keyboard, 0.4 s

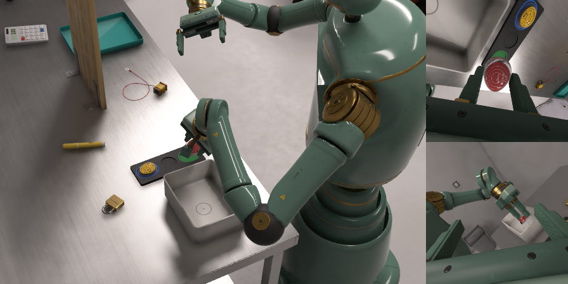R 0 1028 1415, 3 7 -100, -92 38 0, 110. L -11 1198 1196, -20 89 41, -68 -42 60, 40. Camera 1340, 2 70 71, 100 -3 0

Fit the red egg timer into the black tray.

L> a11 f9 w60 k10 e10 j4 x10
